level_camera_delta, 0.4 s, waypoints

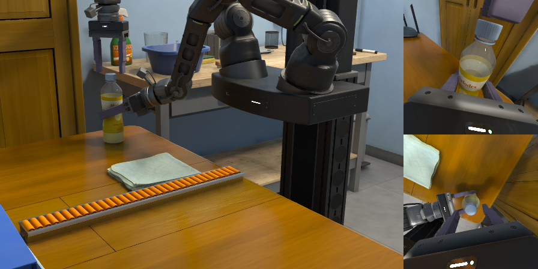R -278 274 1536, 0 100 0, -96 0 26, 65. L -293 413 1540, -88 39 28, 31 0 95, 56. Camera 506, 0 30 95, 100 0 0

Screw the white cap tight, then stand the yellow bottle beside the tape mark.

R503486502500500500540 L501502501500500500540
